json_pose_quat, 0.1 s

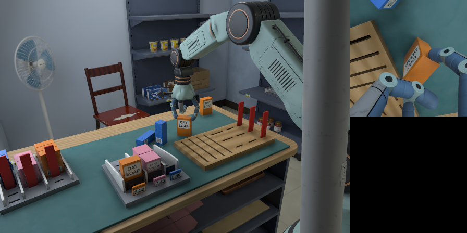R 577 -31 955, 1 0 -100, 63 -78 0, 57, tips 0 29 102, 35 20 147, -35 20 147. Base. Camera -195 536 1378, 76 -52 -40, -57 -82 -3
{"arm": {"position": [0.577, -0.031, 0.955], "rotation": [0.000, 0.943, 0.333, 0.003], "gripper": 0.057, "thumb": [0.000, 0.029, 0.102], "index": [0.035, 0.020, 0.147], "middle": [-0.035, 0.020, 0.147]}, "base": [0.000, 0.000, 0.000]}

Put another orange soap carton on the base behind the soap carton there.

{"arm": {"position": [0.577, -0.031, 0.966], "gripper": 0.043, "index": [0.032, 0.019, 0.147], "middle": [-0.032, 0.019, 0.147]}}
